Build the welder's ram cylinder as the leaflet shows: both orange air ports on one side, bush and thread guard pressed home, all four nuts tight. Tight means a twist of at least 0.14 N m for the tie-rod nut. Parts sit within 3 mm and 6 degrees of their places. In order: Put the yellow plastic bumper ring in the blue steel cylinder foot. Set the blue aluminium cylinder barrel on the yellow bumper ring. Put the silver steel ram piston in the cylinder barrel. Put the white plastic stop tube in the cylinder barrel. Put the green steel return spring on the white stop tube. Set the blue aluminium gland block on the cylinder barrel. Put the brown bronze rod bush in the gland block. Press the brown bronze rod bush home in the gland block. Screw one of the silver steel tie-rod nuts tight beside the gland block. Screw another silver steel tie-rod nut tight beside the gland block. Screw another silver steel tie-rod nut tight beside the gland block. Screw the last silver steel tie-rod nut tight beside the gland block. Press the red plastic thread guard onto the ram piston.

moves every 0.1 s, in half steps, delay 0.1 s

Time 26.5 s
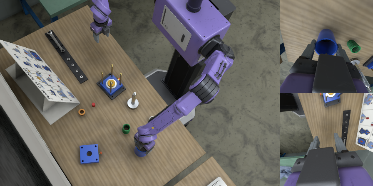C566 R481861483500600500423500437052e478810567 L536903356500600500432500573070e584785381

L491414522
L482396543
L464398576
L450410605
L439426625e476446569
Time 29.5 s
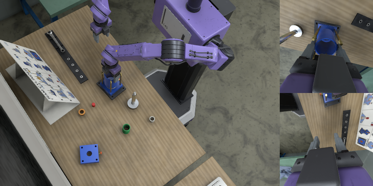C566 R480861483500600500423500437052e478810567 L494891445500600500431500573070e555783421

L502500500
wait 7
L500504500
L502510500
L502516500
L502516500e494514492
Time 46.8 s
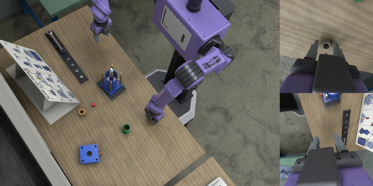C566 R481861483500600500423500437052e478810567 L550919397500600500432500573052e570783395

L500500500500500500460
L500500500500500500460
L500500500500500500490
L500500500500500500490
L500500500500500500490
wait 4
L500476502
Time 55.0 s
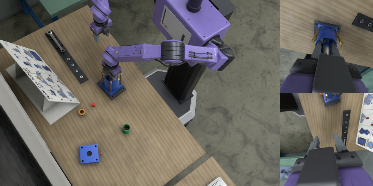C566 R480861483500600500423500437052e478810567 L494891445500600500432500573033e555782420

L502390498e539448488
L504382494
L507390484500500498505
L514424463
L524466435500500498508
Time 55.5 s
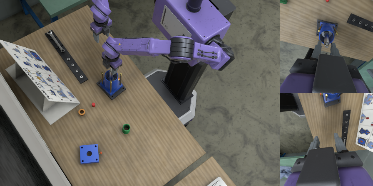C566 R481861483500600500423500437052e478810567 L495870443499600500432500573038e564772417

L535512406e533496442
L543546382500500500506e532508428
L547564370e530518422
L550572367500500500505e530524424
L550572367
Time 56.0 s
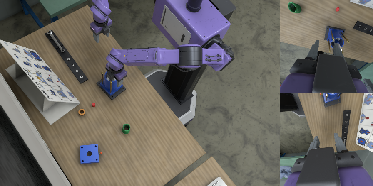C566 R481861483500600500423500437052e478810567 L502874423500600500432500573054e570773404

L550572367500500500506
L550572367
L550572367500500500505e532544432
L547578372e528552435
L542584386e519558443
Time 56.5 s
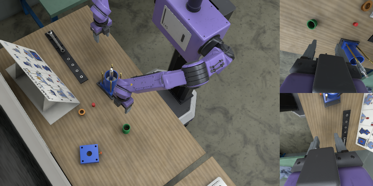C566 R481861483500600500423500437052e478810567 L511889395500600501432499573064e576782389

L533582418e506554460
L519572451e495546476
L509548478
L502524492498500500500
hold
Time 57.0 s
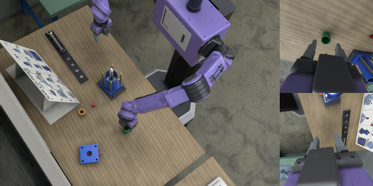C566 R480861483500600500423500437052e478810567 L516904382500600501432499573064e576790383

L500500500
hold
hold
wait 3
L500516500
L500532500
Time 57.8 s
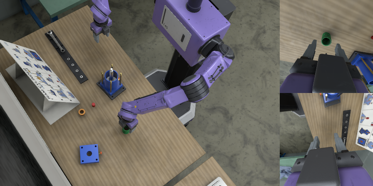C566 R481861483500600500423500437052e478810567 L516904382500600500432500573064e576790384

L500542500
L500542500
L500528500
hold
hold
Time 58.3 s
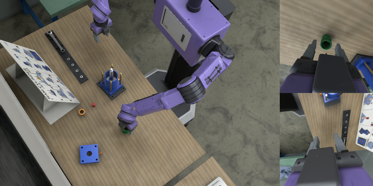C566 R480861483500600500423500437052e478810567 L516911382500600500432500573064e573794384

hold
L500500500500500500460
L500500500500500500460
L500500500500500500460
L500500500500500500490
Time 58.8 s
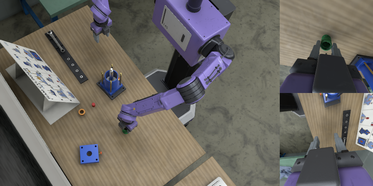C566 R481861483500600500423500437052e478810567 L516911382500600500432500573040e573795384

L500500500500500500490
L500500500500500500490
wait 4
L500476502
L500448506
L493414522e526446509
L486394543e523436519
L474390575e510432535
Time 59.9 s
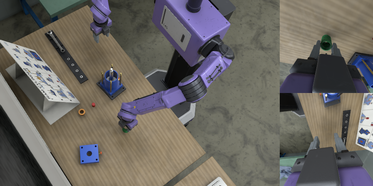C566 R480861483500600500423500437052e478810567 L515903383500600500432500573040e576788385

L464392598e497434550
L459400616e487440557
L457402622e484446563
L457404624e482450565
L457404624e482456567
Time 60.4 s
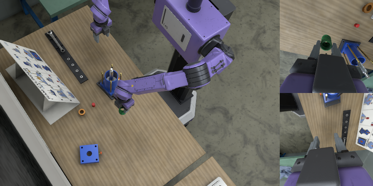C566 R480861483500600500423500437052e478810567 L508882404500600500432500573040e575775397

L457406624e482462567
L457406624e482466567
L455406622e482472569
L457408620e480476569
L462426610e478486563
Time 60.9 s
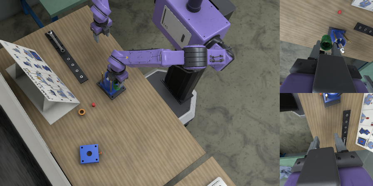C566 R480861483500600500423500437052e478810567 L501864426500600499432500573040e572769408

L469450594
L478488567
L486516541
L493524520
hold
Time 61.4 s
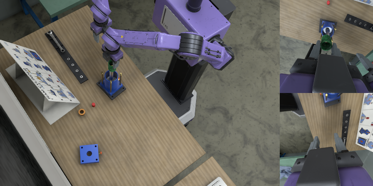C566 R481861483500600500423500437052e478810567 L495856444500600500432501573040e568768418

hold
hold
hold
hold
hold
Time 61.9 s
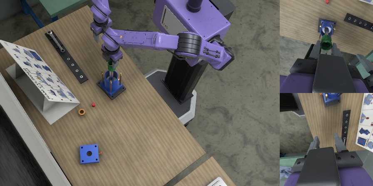C566 R480861483500600500423500437052e478810567 L494858445500600500432500573040e566768419

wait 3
L500514500
L500530498
L500554498
L500570498
L500582500e472534496
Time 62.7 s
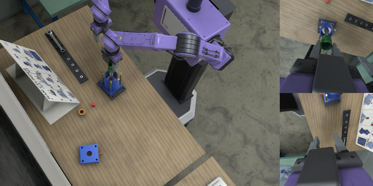C566 R481861483500600500423500437052e478810567 L494863445500600500432500573040e564771419

L500586500
L502588502
L502584502
L502576500
L500562500
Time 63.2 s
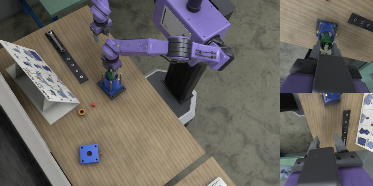C566 R480861483500600500423500437052e478810567 L494881445500600500432500573040e558779420

L500548500
L500532500
L500518500
hold
L502502500
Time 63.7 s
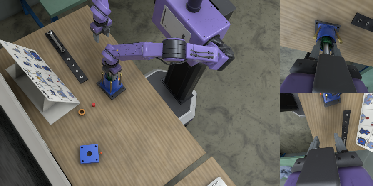C566 R480861483500600500423500437052e478810567 L494889445500600500432500573040e555782421

hold
hold
hold
L500500500500500500510
L500498500500500500508
hold
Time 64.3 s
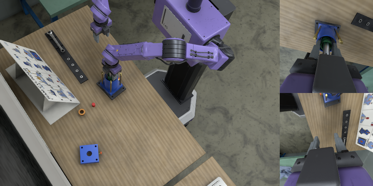C566 R481861483500600500423500437052e478810567 L494890445500600500432500573050e555782421

hold
L500500500
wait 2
L500480500
L500458500
L500428500e525468487
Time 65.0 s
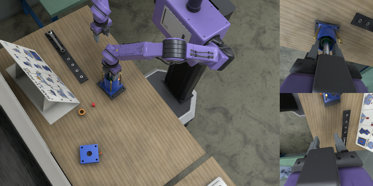C566 R480861483500600500423500437052e478810567 L494887445500600500432500573048e556781421

L502410500
L502398500
L502396500
L500410500
L500430500
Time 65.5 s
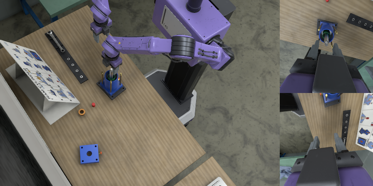C566 R481861483500600500423500437052e478810567 L494868445500600500432500573048e563772419

L500458500
hold
L500492500
hold
hold
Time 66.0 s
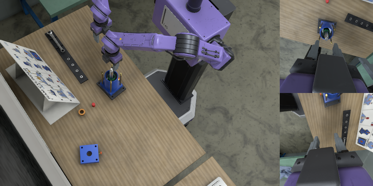C566 R480861483500600500423500437052e478810567 L494862445500600500432500573048e565770419

hold
B503500495
B513500481
L498502500 B526499462
R492504500 B536498447
L488506499 B540498442
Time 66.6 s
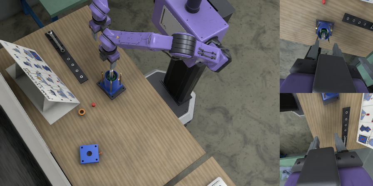C566 R475861488500600500418500442052e477810573 L486862449499600500437500578048e550770417

B538498447
B530499458
B517500476
hold
R510494497 L510496497
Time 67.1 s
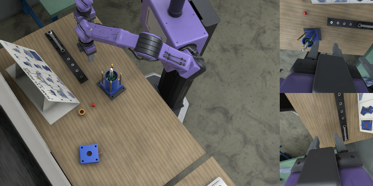C566 R460862498501600500411501455052e477810580 L465863457501600500449501586048e529770417

R506496496
hold
L496502500
hold
hold
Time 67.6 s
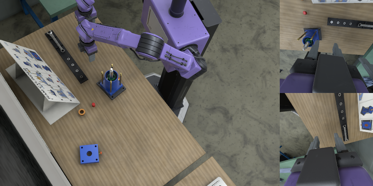C566 R461861497500600500411500455052e477810580 L466863457500600500449500586048e530770417

hold
hold
R500500500
hold
hold
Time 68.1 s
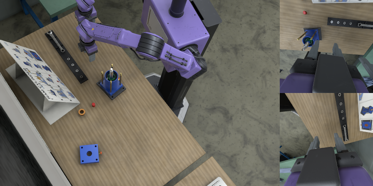C566 R461861497500600500411500455052e477810580 L467862457500600500449500586048e530770417

L502500496500500500503
L503508478500502500500
L503518452500506500504
L505532418500508500500
L504542388500512500505
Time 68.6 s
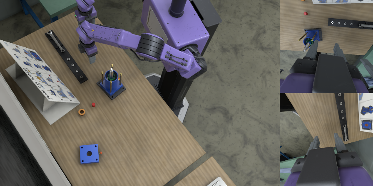C566 R461861498500600500411500455052e477810580 L467864453500600500451500587055e530770413

L507548370500514500500e511516416
L508552360500516500505e513522411
L510554358500516500500e515528411
L510554358500514500505e517532417
L510554358500514500500e519536419
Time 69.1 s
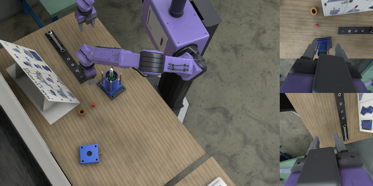C566 R461861497500600500411500455052e477810580 L468874426500600500460500592070e533775396

L508554358498514500505e520540423
L508554358498516500500e520544425
L508554358498516500505e522548429
L508552358500516500500
L510552358500514500505
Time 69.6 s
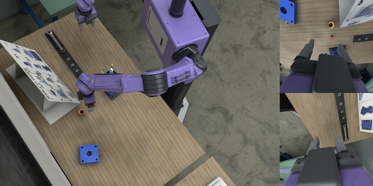C566 R461861497500600500411500455052e477810580 L468885397500600500470500595080e536784380

L510554358500514500500
L510554358498514500505
L510554356498516500500e519566451
L508554358498516502504e517572455
L508562366498514502500
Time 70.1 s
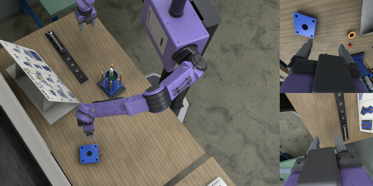C566 R461861497500600500411500455052e477810580 L470896369500600501481500598094e540797369

L507568382498512502500
L505570416498510500500
L503562450
L501542478
L498522494500500502500
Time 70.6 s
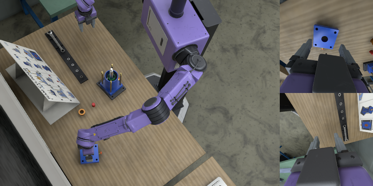C566 R461861497500600500411500455052e477810580 L471909349501600500488500599094e539810366

hold
hold
hold
hold
hold
hold
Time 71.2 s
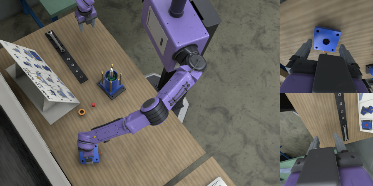C566 R461861497500600500411500455052e477810580 L470911349500600500488500599094e539811366

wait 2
L498510500
L498522500
L498530500
L498530498
L500528500
L500528500
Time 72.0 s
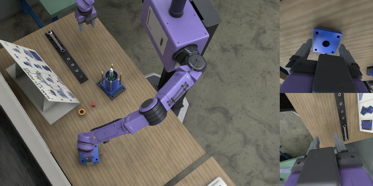C566 R461861497500600500411500455052e477810580 L470916348500600500488500599094e537814367

L500526500
L500526500
hold
hold
hold
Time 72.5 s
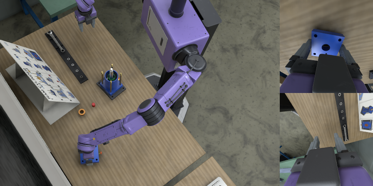C566 R461861497500600500411500455052e477810580 L470921348500600500488500599094e536817368

hold
L500500500500498500460
L500500500500498500460
L500500500500500500460
L500500500498500500490
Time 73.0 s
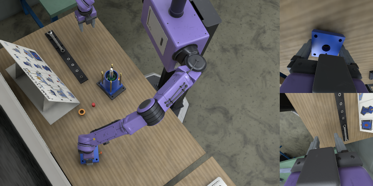C566 R461861497500600500411500455052e477810580 L470921348500600500487500599089e536817368

L500500500498500500490
L500500500500500500490
hold
hold
hold
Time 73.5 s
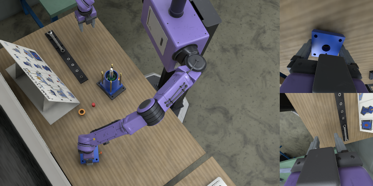C566 R461861497500600500411500455052e477810580 L470921348500600500487500599090e536817368

L500476500
L500448502e517466489
L502412508
L505386518
L510376539500496500500
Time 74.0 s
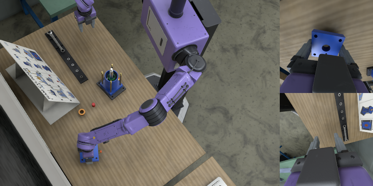C566 R461861497500600500411500455052e477810580 L470910349500600500487500599090e539810366

L515378559500490500500
L521392587500482498500e534404508
L526406612500478498500
L531420630500474498500
L532430640500474500500
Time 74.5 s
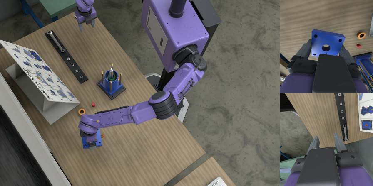C566 R461861497500600500411500455052e477810580 L474889366500600500476500597090e546790368

L534436644500472500500e511418545
L534438644500472500500
L536440644502472498500
L536440644502474498500
L536440644502474498500e504432568
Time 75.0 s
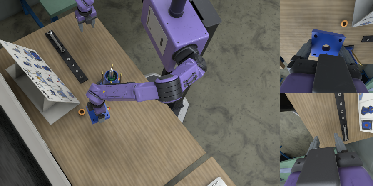C566 R461861497500600500411500455052e477810580 L482877395500600500458500591090e548773379

L534440646500474500500e506436574
L534440646500474500500e506440578
L534440646500474500500e507444583
L536440644500474500500e511448585
L534446642502474500500
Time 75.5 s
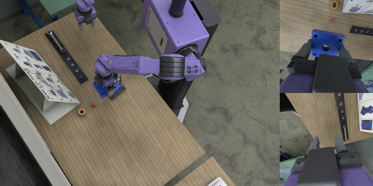C566 R461861497500600500411500455052e477810580 L489866424500600499442500582090e550761395

L531464628502476500500
L526488606502478500500
L518518573
L511536545
L505534520
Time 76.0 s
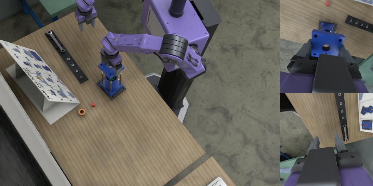C566 R461861498500600500411500455052e477810580 L494865444500600500432500573090e549757409

hold
L502504502
hold
hold
hold
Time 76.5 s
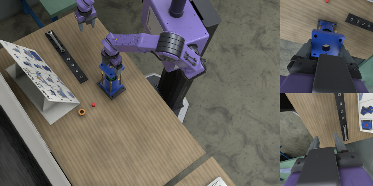C566 R461861497500600500411500455052e477810580 L494867445500600500432500573090e547757410

hold
hold
hold
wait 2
L500508500
L500520500
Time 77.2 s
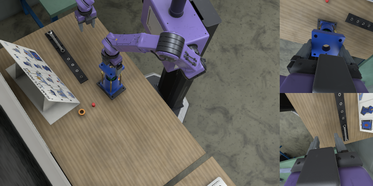C566 R461861497500600500411500455052e477810580 L494868445500600500432500573090e547757410

L500532500
L500538500e474516505
L502538500
L502536500
L502524500
